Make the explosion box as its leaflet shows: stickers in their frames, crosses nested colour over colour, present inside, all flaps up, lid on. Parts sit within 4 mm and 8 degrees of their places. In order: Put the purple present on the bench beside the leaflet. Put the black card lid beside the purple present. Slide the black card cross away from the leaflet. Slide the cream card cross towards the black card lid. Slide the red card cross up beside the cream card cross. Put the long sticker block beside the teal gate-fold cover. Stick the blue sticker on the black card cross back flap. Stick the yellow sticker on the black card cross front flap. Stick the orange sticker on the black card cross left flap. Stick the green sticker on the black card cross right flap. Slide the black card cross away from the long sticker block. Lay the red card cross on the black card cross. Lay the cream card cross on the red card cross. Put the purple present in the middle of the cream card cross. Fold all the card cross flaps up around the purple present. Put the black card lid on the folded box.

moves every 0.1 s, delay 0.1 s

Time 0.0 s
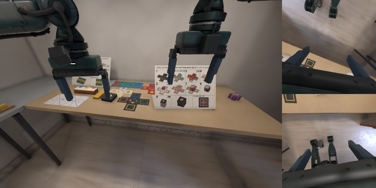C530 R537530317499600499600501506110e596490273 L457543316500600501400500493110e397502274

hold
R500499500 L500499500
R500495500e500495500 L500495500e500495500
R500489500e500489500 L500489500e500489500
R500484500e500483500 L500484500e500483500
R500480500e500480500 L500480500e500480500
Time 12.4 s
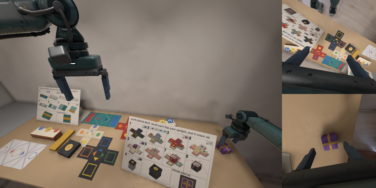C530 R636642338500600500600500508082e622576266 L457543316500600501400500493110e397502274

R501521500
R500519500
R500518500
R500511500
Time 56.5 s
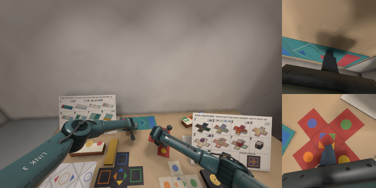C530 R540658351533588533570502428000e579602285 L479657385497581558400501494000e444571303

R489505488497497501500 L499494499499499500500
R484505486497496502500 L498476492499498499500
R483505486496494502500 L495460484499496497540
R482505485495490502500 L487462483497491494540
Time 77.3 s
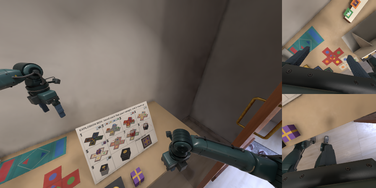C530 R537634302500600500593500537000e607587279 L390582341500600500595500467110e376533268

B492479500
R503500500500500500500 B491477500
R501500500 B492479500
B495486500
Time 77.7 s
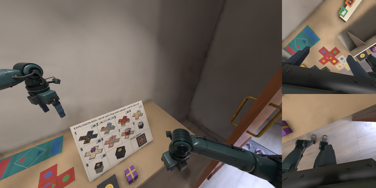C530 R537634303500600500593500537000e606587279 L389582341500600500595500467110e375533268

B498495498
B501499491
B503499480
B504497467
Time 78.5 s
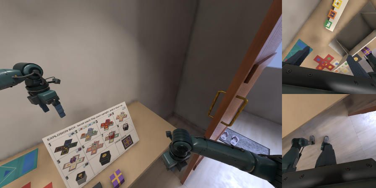C530 R537634303500600500593500537000e606587281 L390582341500600500595500467110e375533264

B509490427
B509490425
B509491426
B508491429
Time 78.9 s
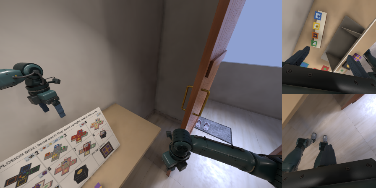C530 R537634302500600500593500537000e605586281 L390582341500600500595500467110e375533263

B508492435
B507493441
B506494449
B505495460
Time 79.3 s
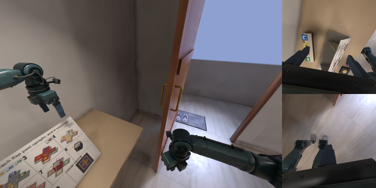C530 R537634302500600500593500537000e606586280 L390582341500600500595500467110e375533265

B503496472
B502498485
hold
hold
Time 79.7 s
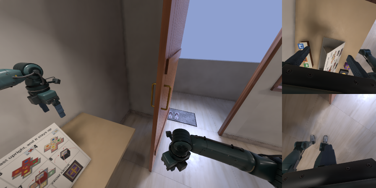C530 R537634302500600500593500537000e607587279 L389582341500600500595500467110e376533267

hold
hold
hold
hold
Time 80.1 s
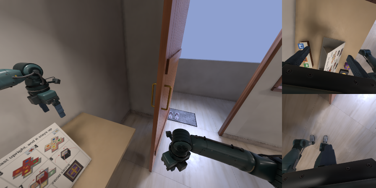C530 R537634302500600500593500537000e607587279 L390582341500600500595500467110e376533268

hold
L479502492500498500500
L458504484500495500500
L450505480500494500500
L451505481500495500500
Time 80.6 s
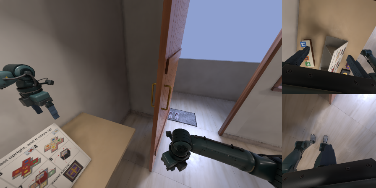C530 R537634302500600500593500537000e607587279 L380583337500600500596500471110e374535263

L452506482500495500500
L453508481500495500500
L455514479500495500500
L459521477500495501500
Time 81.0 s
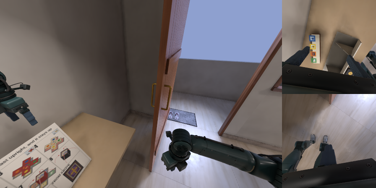C530 R537634302500600500593500537000e607587279 L359586329500600500598500478110e370538255

L466529477500495501500
L473536476500495500500
L480541477500495500500
L486544477500496500500
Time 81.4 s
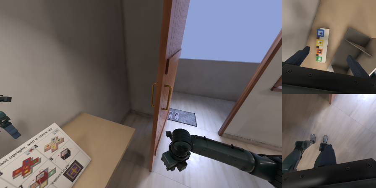C530 R537634302500600500593500537000e607587279 L344599318500600500599500486110e367542247

L489546478500496500500
L489546478501496500500
L489546478501496500500
L490542479500497500500
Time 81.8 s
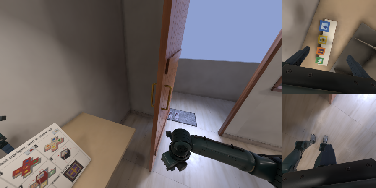C530 R537634302500600500593500537000e607587279 L338619308500600500600500492110e366547241

L494526487
hold
hold
L500499500
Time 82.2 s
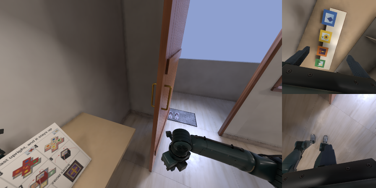C530 R537634302500600500593500537000e607587279 L335631302500600500600500495110e366549240

L500504500
L501523499e501501509
L503543499
L503544500
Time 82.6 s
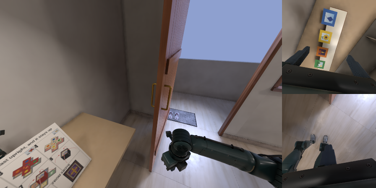C530 R537634303500600500593500537000e607587279 L335635302500600500600500495110e366549241

L502537499
L501529499501499500500
L500523499
L500513500
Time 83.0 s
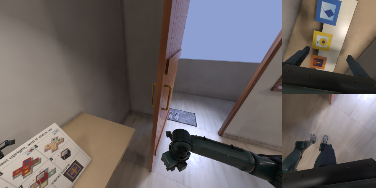C530 R537634302500600500593500537000e607587279 L336652302500600500600500495110e368555249

hold
hold
hold
L500500501500501500500
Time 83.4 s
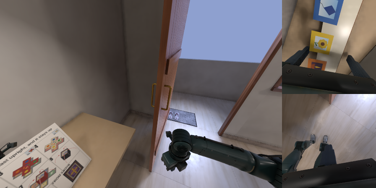C530 R537634302500600500593500537000e607587279 L336655302500600500600500495110e369556250

L500500501499501500491
hold
L500500500500500500491
L500500500500500500491
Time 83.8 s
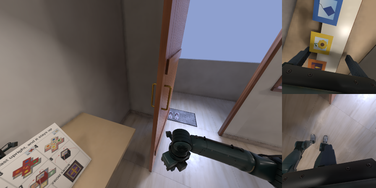C530 R537634302500600500593500537000e607587279 L336655302500600499600500494101e369557251

L501500500500500500491
L501500500500500500491
L501499500500500500491
L501500500500500500491
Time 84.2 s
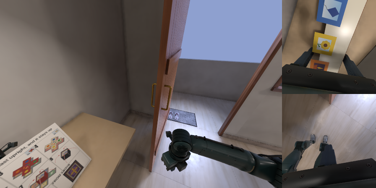C530 R537634302500600500593500537000e607587279 L336655302500600500600500494084e369556251

hold
L500500501500500500491
hold
L500500501500500500491
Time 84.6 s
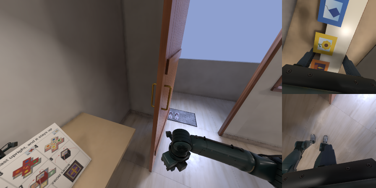C530 R537634302500600500593500537000e607587279 L336655302500600499600500494076e369556251

hold
hold
hold
L499500500500500501492
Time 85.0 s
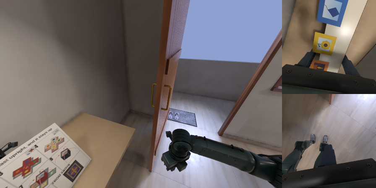C530 R537634302500600500593500537000e607587279 L337655302501600499600499494073e369557251

hold
hold
hold
L498500500500500500492
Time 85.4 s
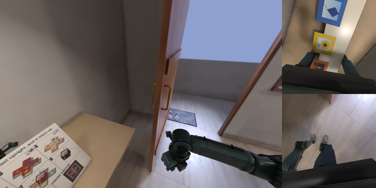C530 R537634302500600500593500537000e607587279 L337655302500600499600500494071e369556251

hold
hold
L499500500500500501500
L499500500500500501492
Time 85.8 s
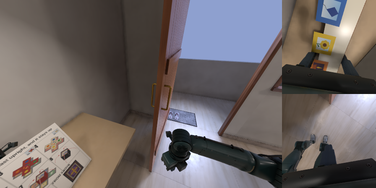C530 R537634302500600500593500537000e607587279 L336655302500600499600500494069e369557251

hold
hold
hold
L499500500500500500492
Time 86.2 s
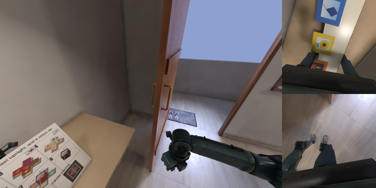C530 R537634302500600500593500537000e607587279 L337655302500600500600500494067e369556251

hold
hold
hold
L499500500500500501492
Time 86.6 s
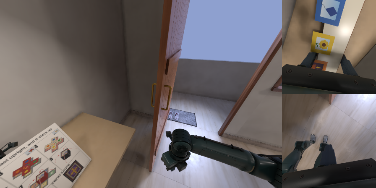C530 R537634302500600500593500537000e607587279 L337655302500600500600500494065e369556251

hold
hold
hold
L498500500500500501492
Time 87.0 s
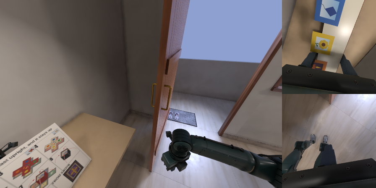C530 R537634302500600500593500537000e607587279 L337655302500600500600500494063e369556251

hold
L499500500
L500500500500500500491
L500500500
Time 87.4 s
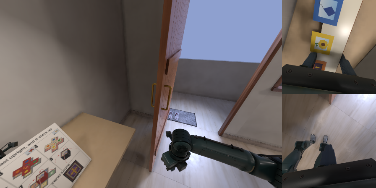C530 R537634302500600500593500537000e607587279 L336655302500600500600500494060e369556250

hold
hold
L500492500
L500484499
L501475497
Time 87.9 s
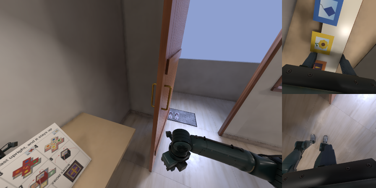C530 R537634302500600500593500537000e608587278 L336654302500600500600500494060e369556250

L502468495
L502465494
L502469494
L501482496500500500500
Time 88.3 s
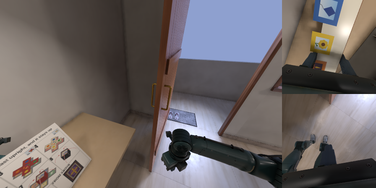C530 R537634302500600500593500537000e608587279 L337642300500600500600500494060e366550241

L501494499
hold
hold
B500500501
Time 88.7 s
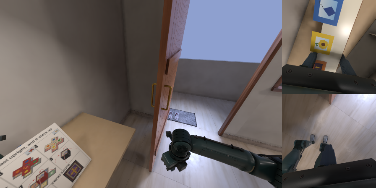C530 R537634302500600500593500537000e608587278 L337637299500600500600500494060e366549238

L500498500 B498502508
B494504520
B490507534
B487510547
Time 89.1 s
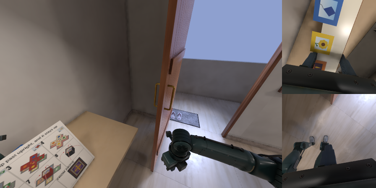C530 R537634302500600500593500537000e608586277 L337637299500600500600500494060e366549240

B484512558
B482513565
B481513570
L501498500 B480514572
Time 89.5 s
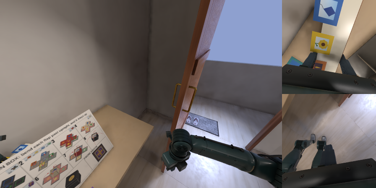C530 R537634302500600500593500537000e610587277 L337637299500600500600500494060e367549243

B480514571
B481513567
B483511560
B486510550
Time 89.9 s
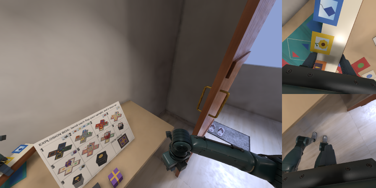C530 R537634302500600500593500537000e610587277 L337638299500600500600500494060e367549242

B489508539
B493505526
B497502512
hold
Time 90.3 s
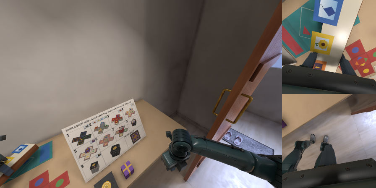C530 R537634303500600500593500537000e608587279 L338638299500600500600500494060e366549239

hold
hold
hold
L500498500500491500500
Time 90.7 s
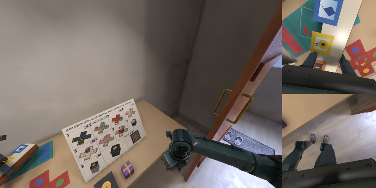C530 R537634302500600500593500537000e608587279 L337637299500600500600500494060e366549238

L500498500500481500500
L501498500500473500500
L500498500500467500500
L500499500500462500500
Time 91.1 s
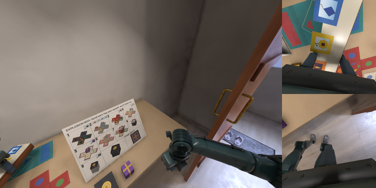C530 R537634302500600500593500537000e608587279 L338637299500600500596500527060e366549238

L500499500500459500500
L501498500500459500500
L501498499499459500500
L500498499499458499500
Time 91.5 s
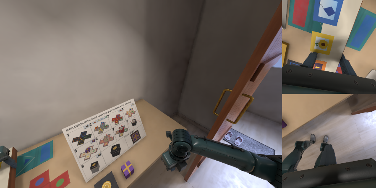C530 R537634302500600500593500537000e608587279 L338637299500600500563500578060e366549238

L500498501500458500500
L500498501500459500500
L500499500500459500500
L500499499500460500500
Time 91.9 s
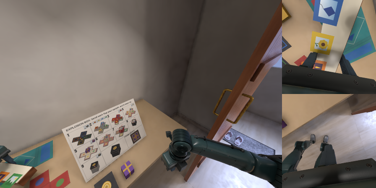C530 R537634302500600500593500537000e608587279 L337637299500600500503500600060e366550238

L501498500500464500500
L501498500500471500500
L500502498500477500500
L498519490500480499500e500501503
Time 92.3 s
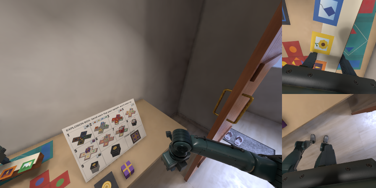C530 R537634302500600500593500537000e608587279 L338638299499600500454500589060e366550238

L498536483500483499500e500504508
L498537487500490500500
L499527494
L500517498
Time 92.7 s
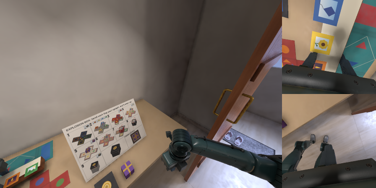C530 R537634302500600500593500537000e608587279 L337652294500600500437500577060e367552241

L500511500500499500510
L500505500500499500505
hold
hold
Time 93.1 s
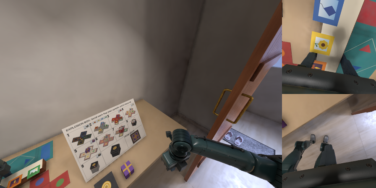C530 R537634302500600500593500537000e607587279 L336656294500600500436500577065e367554244

L500499499
L500494499
L500489500
L500487500
